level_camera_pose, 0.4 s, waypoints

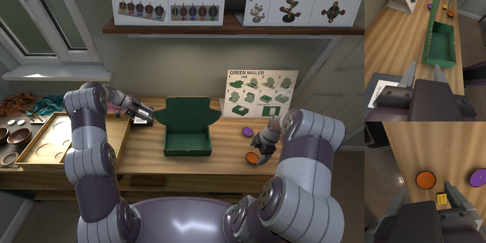R 373 673 356, 1 100 0, -1 0 100, 94. L -170 582 527, 75 66 -2, 1 -4 -100, 46. Base. Head 0 50. Camera 750, 0 77 64, 100 0 0
R593668339501600500499500600094 L458645382575566498501496400046 B500500500 E500500

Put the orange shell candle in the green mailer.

R594668339500600500499500600094 L469654382576565499500498400030
